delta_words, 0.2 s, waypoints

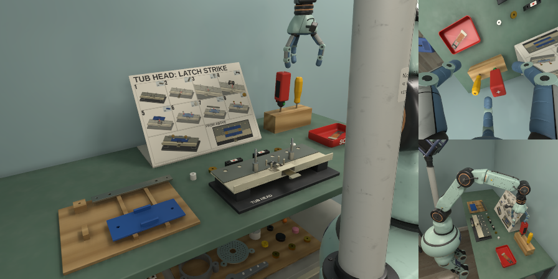R 306 149 1017, 0 100 1, -90 0 43, 99, tips 0 -62 147, 48 28 147, -47 27 147. Base. Camera 422, -2 39 92, 100 4 0

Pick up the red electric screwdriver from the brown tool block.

R left 31 down 16 away 64 tipnear 1 close 19t500513500i492495500m507496500 B499500500
